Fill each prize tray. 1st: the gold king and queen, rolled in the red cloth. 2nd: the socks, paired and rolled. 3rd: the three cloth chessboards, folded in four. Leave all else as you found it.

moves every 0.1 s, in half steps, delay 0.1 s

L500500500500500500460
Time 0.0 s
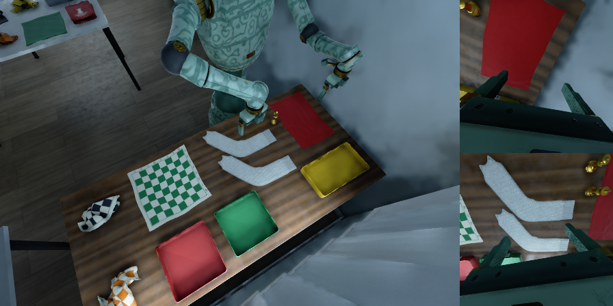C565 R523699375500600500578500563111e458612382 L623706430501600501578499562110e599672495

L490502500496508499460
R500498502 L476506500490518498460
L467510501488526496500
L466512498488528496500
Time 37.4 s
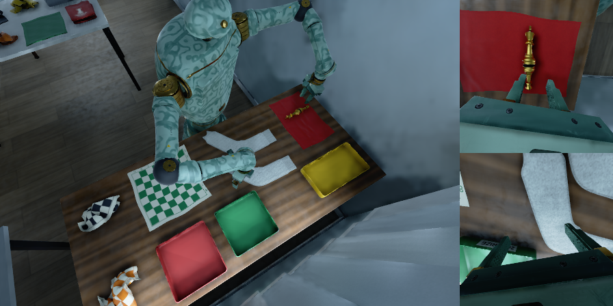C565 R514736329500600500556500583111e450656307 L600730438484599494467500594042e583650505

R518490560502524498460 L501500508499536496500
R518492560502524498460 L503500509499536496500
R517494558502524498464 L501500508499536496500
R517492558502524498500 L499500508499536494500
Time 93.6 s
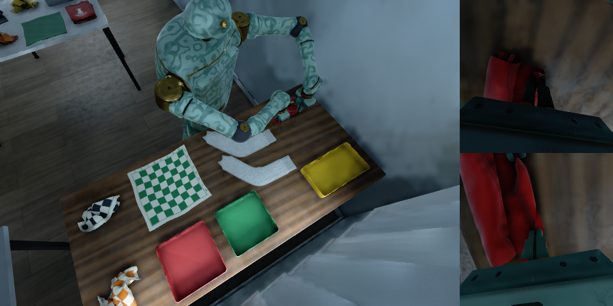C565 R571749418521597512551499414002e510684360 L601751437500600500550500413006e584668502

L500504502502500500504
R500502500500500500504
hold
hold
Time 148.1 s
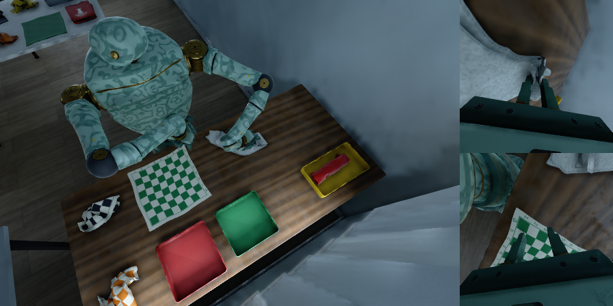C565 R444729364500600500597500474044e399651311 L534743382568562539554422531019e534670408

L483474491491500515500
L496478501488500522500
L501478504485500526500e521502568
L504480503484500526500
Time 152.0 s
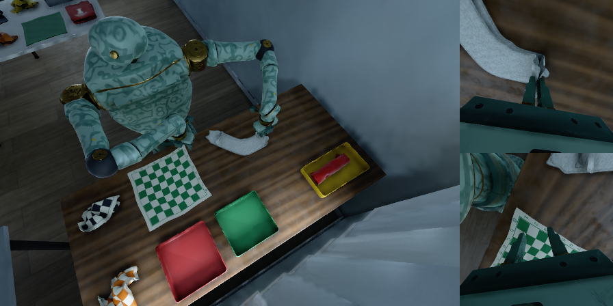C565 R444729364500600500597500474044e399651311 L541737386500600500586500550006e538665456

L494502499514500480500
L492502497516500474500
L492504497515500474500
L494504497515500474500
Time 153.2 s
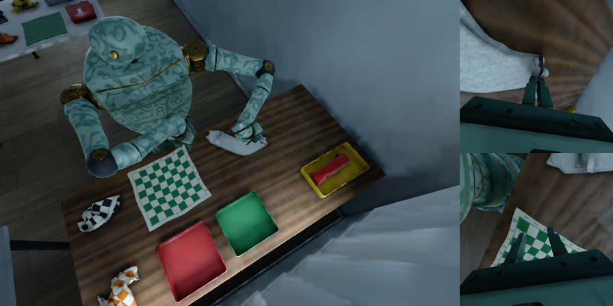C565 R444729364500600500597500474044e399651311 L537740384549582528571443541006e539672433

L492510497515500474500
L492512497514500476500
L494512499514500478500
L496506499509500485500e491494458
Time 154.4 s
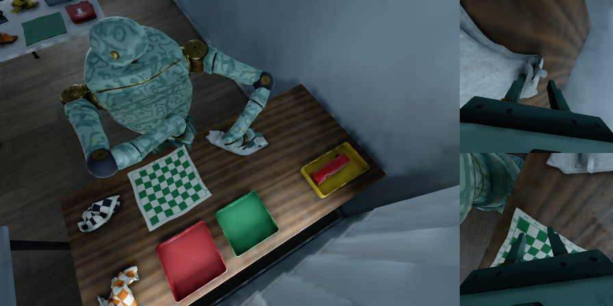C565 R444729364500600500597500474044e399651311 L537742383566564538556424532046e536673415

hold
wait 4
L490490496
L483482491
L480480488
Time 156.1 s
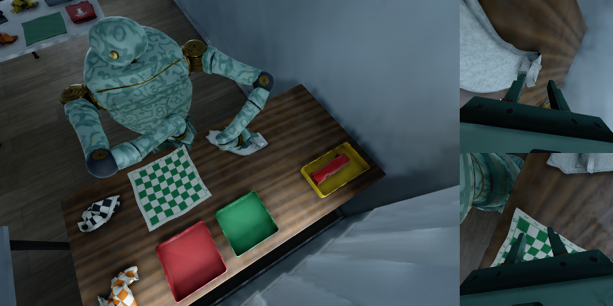C565 R444729364500600500597500474044e399651311 L530736380566564538556424532046e534665407

L509492508486500522500
L513490508483500528495
L513490508483500528500
L511492508483500528500
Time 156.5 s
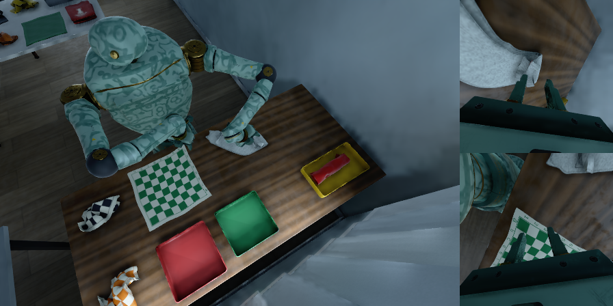C565 R444729364500600500597500474044e399651311 L532734381555577532567437539036e538666418

L511496508484500526500
L511498506485500526500
L513500506485500526500
L513502508483500528500
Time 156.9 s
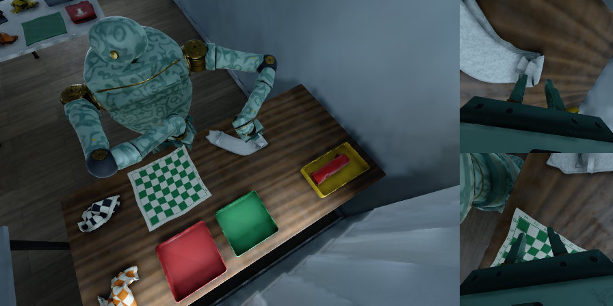C565 R444729364500600500597500474044e399651311 L535734382538590522578456545036e540666434

L512502510483500528500
L511504508483500528500
L511506506484500526500
L513508508484500526500
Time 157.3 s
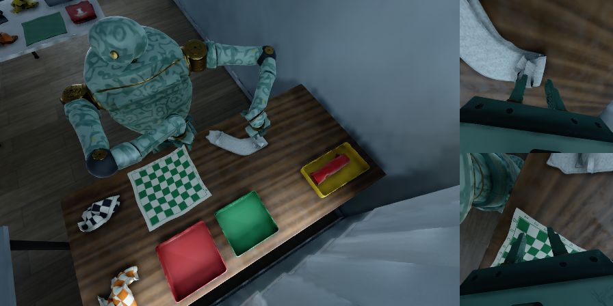C565 R444729364500600500597500474044e399651311 L538735384516598510585481549036e539665449

L512508510483500528500
L512510510483502528500
L511510508484502524500
L507506505489500514500
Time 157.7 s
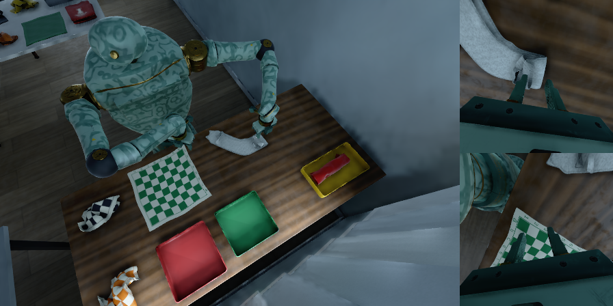C565 R444729364500600500597500474044e399651311 L540737386498600499587502550036e538664456

hold
hold
hold
L503510505499500504500
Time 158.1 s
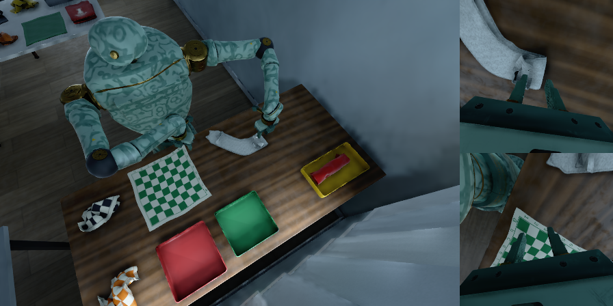C565 R444729364500600500597500474044e399651311 L541738386494600496586507550036e537664458

L507520507497500508500
L507524505495500507500
L504526503495500505500
L502526502497500504500
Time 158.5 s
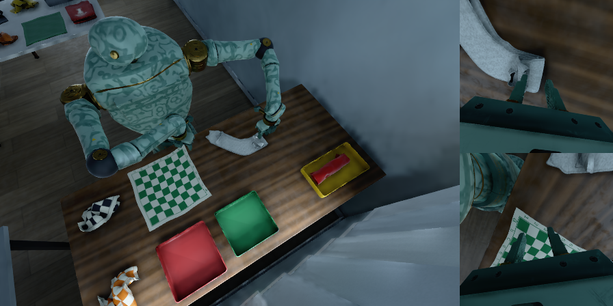C565 R444729364500600500597500474044e399651311 L542742387489599494586513550036e537665459

L500526502
L498526502
L498526500
L498516500
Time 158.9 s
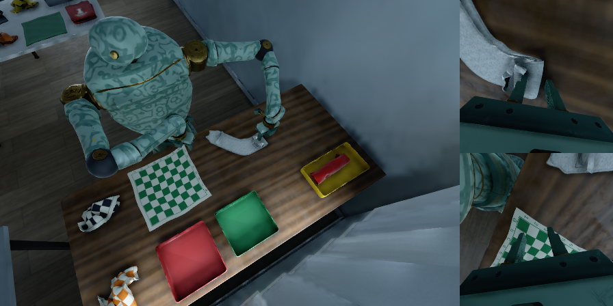C565 R444729364500600500597500474044e399651311 L542749388488599493586514550036e537667457

hold
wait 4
L500502500
L500504500
L500504500
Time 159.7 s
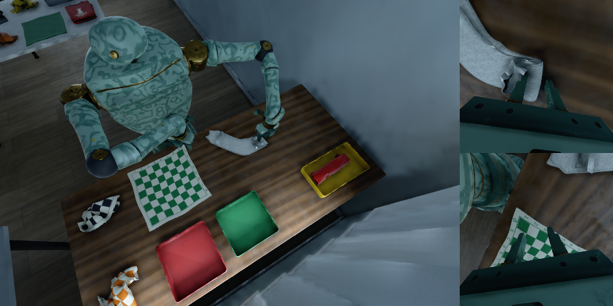C565 R444729364500600500597500474044e399651311 L542749387488599493586514549036e537667457

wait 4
L500502502500500500495
hold
L500504500
L502504500500500498495
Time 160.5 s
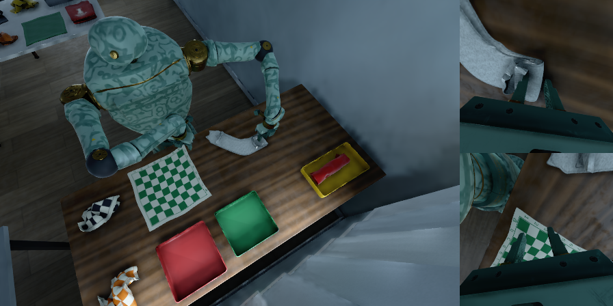C565 R444729364500600500597500474044e399651311 L542749387487599493586515549031e537667457

hold
L502504502502500498495
hold
L502504502500498498495
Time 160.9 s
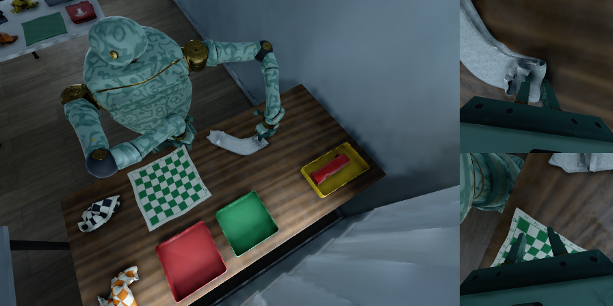C565 R444729364500600500597500474044e399651311 L542749387487599493586515549022e537667457

hold
L501504504502500498495
hold
L502506502500500498496
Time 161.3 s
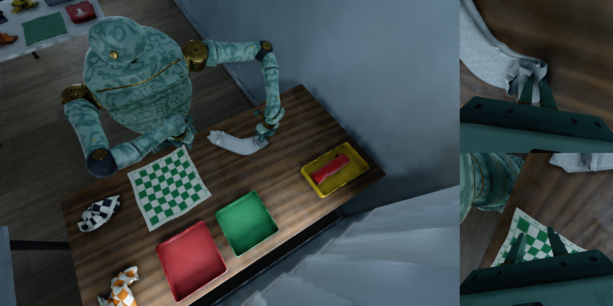C565 R444729364500600500597500474044e399651311 L542749387487599493586515550014e537667457

hold
L502504502502500500497
L502504502502500500500
L502506502500500498497
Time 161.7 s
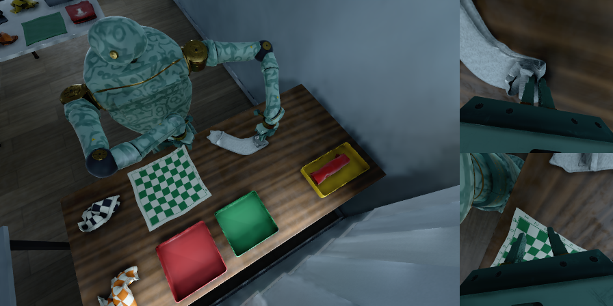C565 R444729364500600500597500474044e399651311 L542749387487599493586515550009e537667457

hold
hold
hold
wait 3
L500488502508500489500
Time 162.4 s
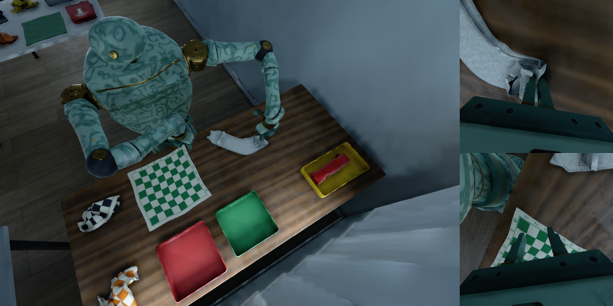C565 R444729364500600500597500474044e399651311 L542749387488599492586515550007e537667457

L498472502514500480500
L494466499516500476500
L492464497514500476500
L491470494514500476497
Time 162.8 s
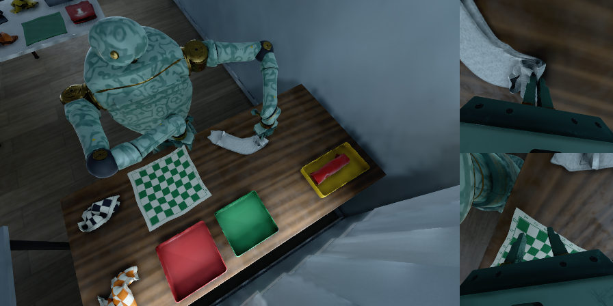C565 R444729364500600500597500474044e399651311 L542745387499600500587501550006e538666456

L487474494514500476500
L483478493514500476500
L481480491516500476505
L478484488516500476500
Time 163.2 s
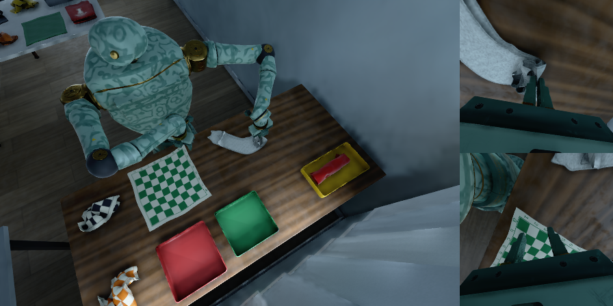C565 R444729364500600500597500474044e399651311 L539738386519597511584478549005e539667447

L476488486514500476500
L485494491509500485500
hold
hold
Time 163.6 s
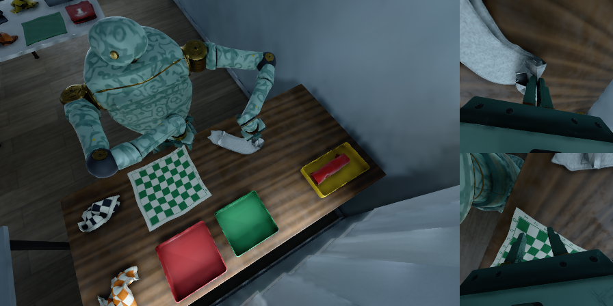C565 R444729364500600500597500474044e399651311 L535736383532593519580463546005e540668440

hold
L498498502
hold
hold
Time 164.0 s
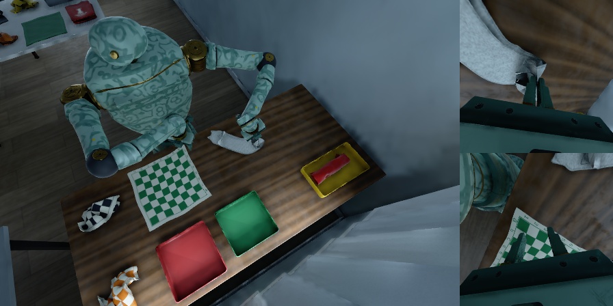C565 R444729364500600500597500474044e399651311 L535736383532593519580463546005e540668440

L500500500
hold
L498500500500500498500
L490500496506500489500
L483500493511500482500
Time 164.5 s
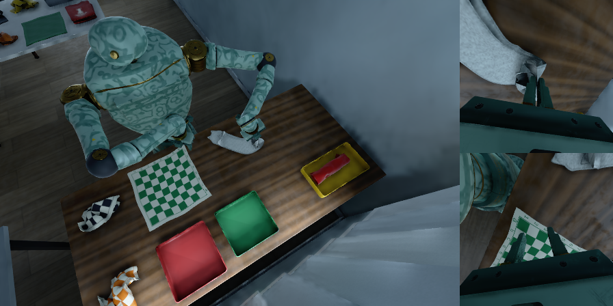C565 R444729364500600500597500474044e399651311 L534736383535592520579460546005e540668438

L480500488514500478500
L480502488514500478500
L479504490514500478500
L479506490514500478500
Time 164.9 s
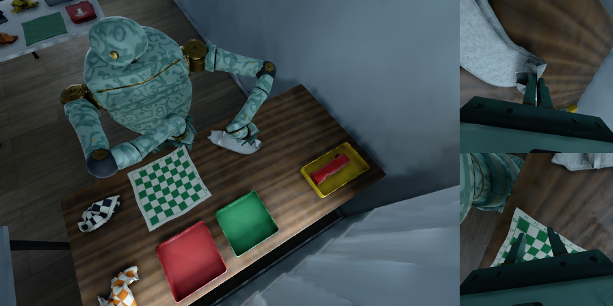C565 R444729364500600500597500474044e399651311 L531737381547584528572445542005e539669427

L479508490512500476500
L479512490512500476500
L479518490514500478500
L481520493514500480500
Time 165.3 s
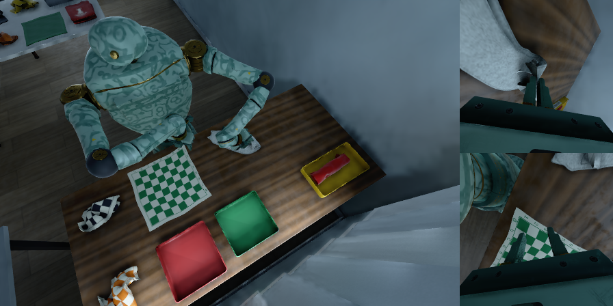C565 R444729364500600500597500474044e399651311 L526740378563569536560428534005e533669407

L488512496506500487500
hold
hold
hold
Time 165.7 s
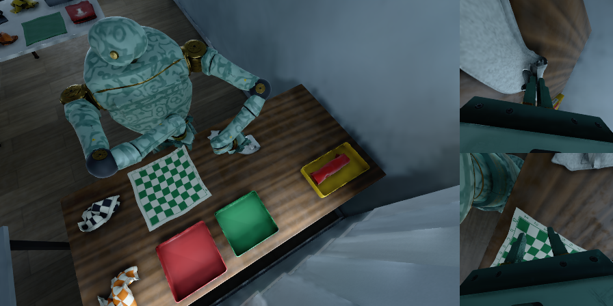C565 R444729364500600500597500474044e399651311 L524742378567564538556423532005e531669402

hold
L504494503500500500540
L505488505500500500540
L503490505500500500529
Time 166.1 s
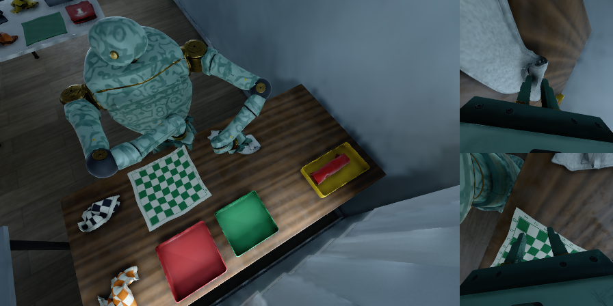C565 R444729364500600500597500474044e399651311 L525740378566564538556424532045e531668403

hold
hold
hold
L500498500
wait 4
L492492497
L483484491
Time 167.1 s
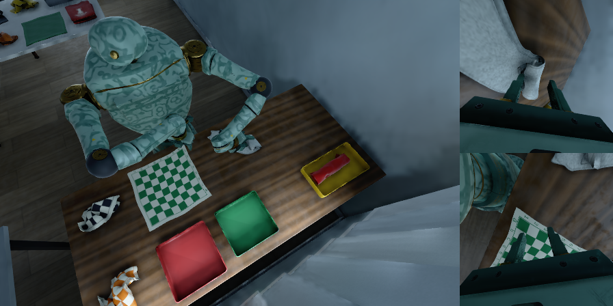C565 R444729364500600500597500474044e399651311 L525740378566564538556424532048e531667402

L480480488
L480480488
L479480490
L481480491
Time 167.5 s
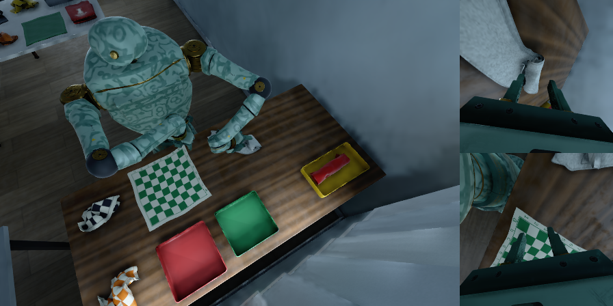C565 R444729364500600500597500474044e399651311 L521736376566564538556424532048e529663398

L489488494
hold
hold
L504494503494502513496
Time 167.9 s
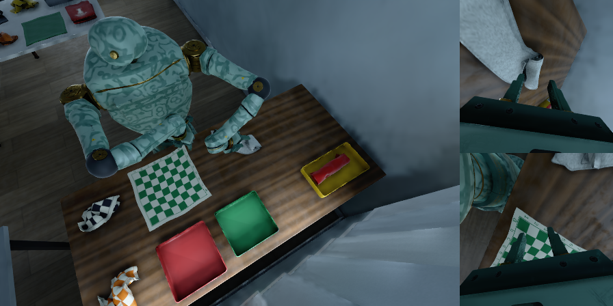C565 R444729364500600500597500474044e399651311 L519734375566564538556424532048e528662396

L507488505488504524500e536498565
L512488510485506528500e537502579
L513490508485506528500
L513492506485506530500
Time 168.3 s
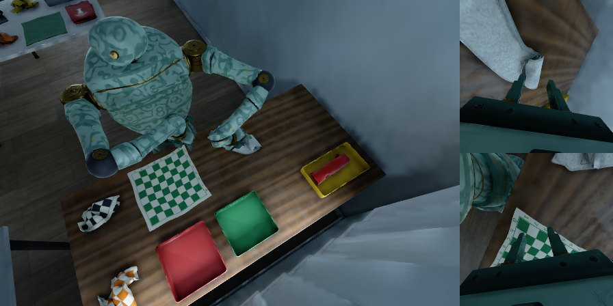C565 R444729364500600500597500474044e399651311 L521732375557576531567435536044e534662407

L513494506485506530500
L513498508485506528500
L511500508485508528500e509520579
L513502506485508530500e505518578
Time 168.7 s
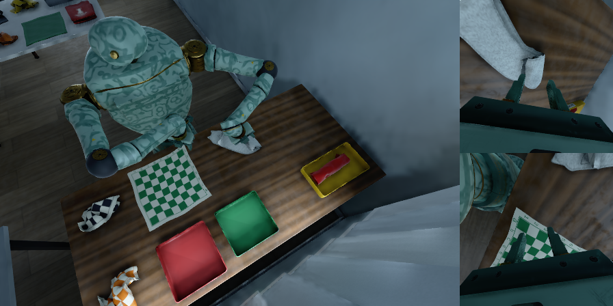C565 R444729364500600500597500474044e399651311 L524731377540589520581455539044e539665425

L515504509487508530500
L513504508487508528500
L513506506487508528500
L515506507489508531500
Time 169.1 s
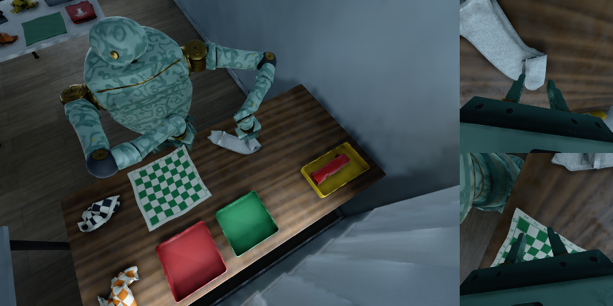C565 R444729364500600500597500474044e399651311 L527732379517598508591481537044e540667444

L515508507489508531500
L515510507487508530500
L513510506487506526500
L507506505491504517500
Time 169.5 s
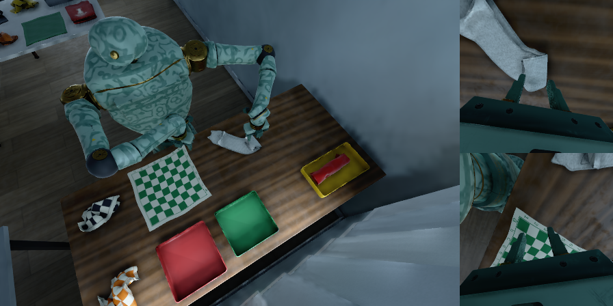C565 R444729364500600500597500474044e399651311 L530734380495600499595505532044e538666452

L502502502
L500500500
hold
L500500502
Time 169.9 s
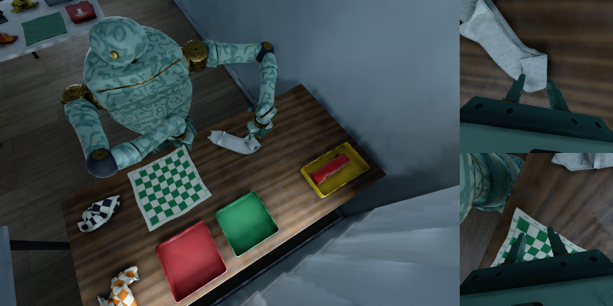C565 R444729364500600500597500474044e399651311 L531735380490599496595511531044e538666453

L503508505500492502500
L505518507499484506500
L505524509497482508500
L503524507497484508500
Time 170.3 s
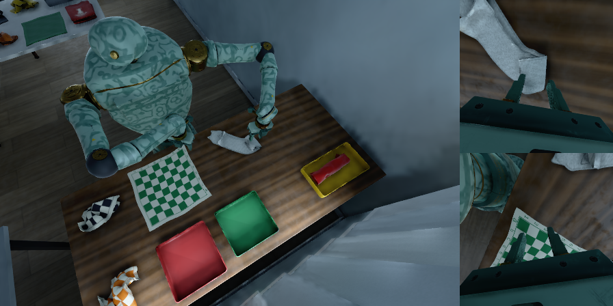C565 R444729364500600500597500474044e399651311 L532738381487599495592514538044e538667454

L501524504497488506500
L500524502497492504500
L500524500
L500524500
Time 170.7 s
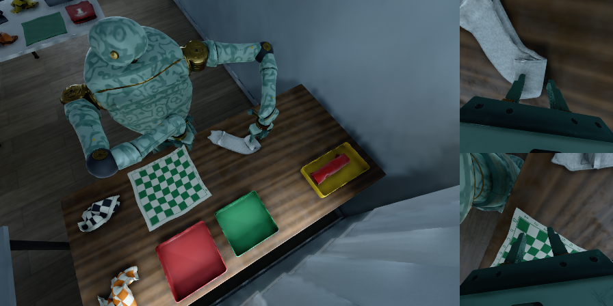C565 R444729364500600500597500474044e399651311 L532744382484598492588518545044e538668455

L500524500
L500524502
L500516502
hold
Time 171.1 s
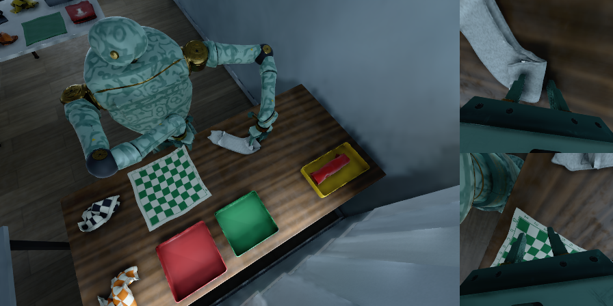C565 R444729364500600500597500474044e399651311 L532749382484598492588518544044e538669455

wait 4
L500502500
L500504500
hold
hold
hold
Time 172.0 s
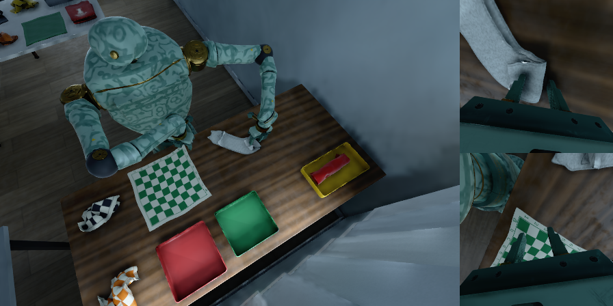C565 R444729364500600500597500474044e399651311 L532749382484598491588518544044e538670454

L500504500
hold
L500502502502500498495
L500502502
L500504500500500498495
L500504502
L500504502500500500495
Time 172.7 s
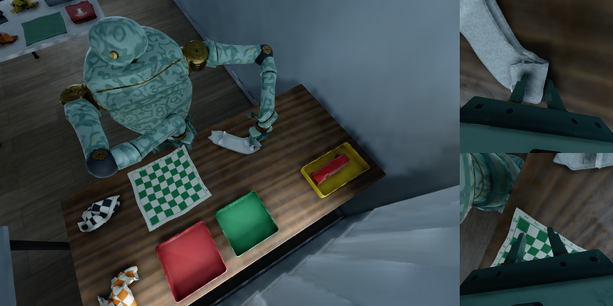C565 R444729364500600500597500474044e399651311 L532749382484598492588518544035e538670454

hold
L502504502502500498495
hold
L500504502502500498495
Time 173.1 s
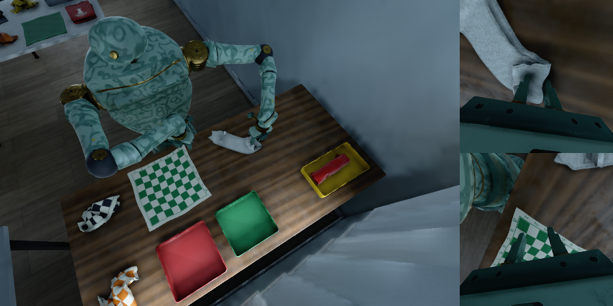C565 R444729364500600500597500474044e399651311 L532749382484598492588518544027e538670454

hold
L500506502500500500495
hold
L500504502500500498495
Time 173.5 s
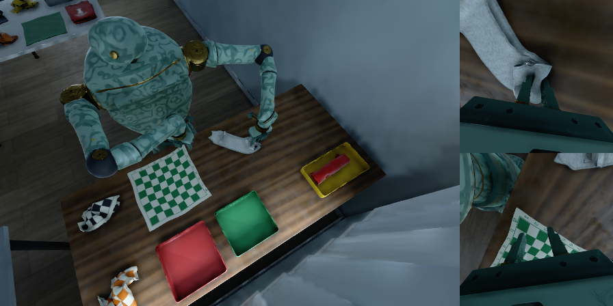C565 R444729364500600500597500474044e399651311 L532749382484598491588518545019e538670454

hold
L502506500502500500495
hold
L500506500500500500496
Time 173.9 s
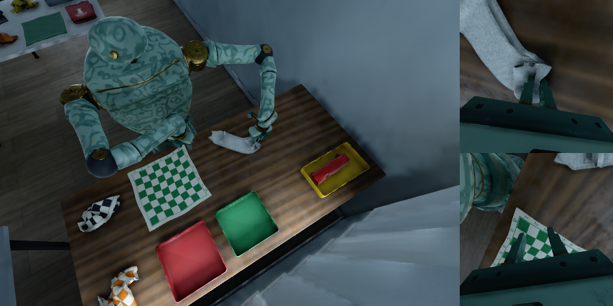C565 R444729364500600500597500474044e399651311 L532749382484598492588518545013e538670454

L500506502500500498500
hold
hold
L500506500500500500497
